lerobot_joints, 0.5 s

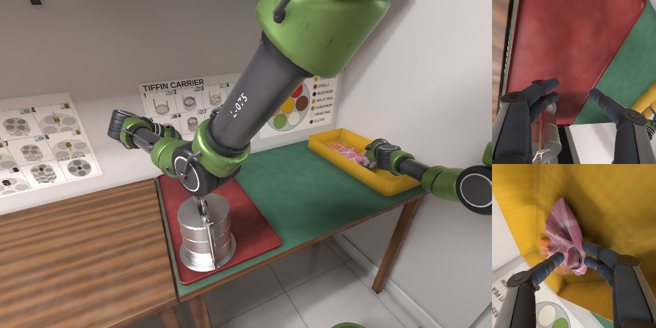R joints 20 -9 88 84 20 113, 536 -437 50, 60 -32 -73, -46 62 -64, 28, tips 0 -23 145, 12 22 146, -12 22 146. L joints 26 33 64 62 -103 98, 630 331 173, 1 -37 -93, 34 -87 35, 45, tips 0 32 146, 12 -30 147, -12 -30 147. Torso joints 687. Base. Camera -85 400 570, 80 -33 -50, -40 -92 -4
{"right_j1.pos": 19.7, "right_j2.pos": -9.3, "right_j3.pos": 88.1, "right_j4.pos": 84.2, "right_j5.pos": 20.3, "right_j6.pos": 112.8, "right_grip.pos": 22, "right_thumb_x.pos": 0.0, "right_thumb_y.pos": -23.4, "right_thumb_z.pos": 145.2, "right_index_x.pos": 11.5, "right_index_y.pos": 21.8, "right_index_z.pos": 146.5, "right_middle_x.pos": -11.5, "right_middle_y.pos": 21.8, "right_middle_z.pos": 146.3, "left_j1.pos": 26.0, "left_j2.pos": 32.9, "left_j3.pos": 63.6, "left_j4.pos": 61.7, "left_j5.pos": -102.7, "left_j6.pos": 98.3, "left_grip.pos": 36, "left_thumb_x.pos": 0.0, "left_thumb_y.pos": 31.8, "left_thumb_z.pos": 145.7, "left_index_x.pos": 11.5, "left_index_y.pos": -30.4, "left_index_z.pos": 146.9, "left_middle_x.pos": -11.5, "left_middle_y.pos": -30.1, "left_middle_z.pos": 146.6, "t1.pos": 687.1, "forward.pos": 0.0, "left.pos": 0.0, "turn_left.pos": 0.0}

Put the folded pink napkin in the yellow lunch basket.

{"right_j1.pos": 23.1, "right_j2.pos": -13.1, "right_j3.pos": 95.9, "right_j4.pos": 117.6, "right_j5.pos": 13.7, "right_j6.pos": 74.2, "right_grip.pos": 23, "right_thumb_x.pos": 0.0, "right_thumb_y.pos": -23.6, "right_thumb_z.pos": 145.8, "right_index_x.pos": 11.5, "right_index_y.pos": 22.3, "right_index_z.pos": 146.9, "right_middle_x.pos": -11.5, "right_middle_y.pos": 22.5, "right_middle_z.pos": 146.5, "left_j1.pos": 26.0, "left_j2.pos": 33.0, "left_j3.pos": 63.6, "left_j4.pos": 61.7, "left_j5.pos": -102.7, "left_j6.pos": 98.3, "left_grip.pos": 36, "left_thumb_x.pos": 0.0, "left_thumb_y.pos": 31.7, "left_thumb_z.pos": 145.8, "left_index_x.pos": 11.5, "left_index_y.pos": -30.3, "left_index_z.pos": 147.0, "left_middle_x.pos": -11.5, "left_middle_y.pos": -31.0, "left_middle_z.pos": 146.8, "t1.pos": 687.1, "forward.pos": 0.0, "left.pos": 0.1, "turn_left.pos": 0.0}
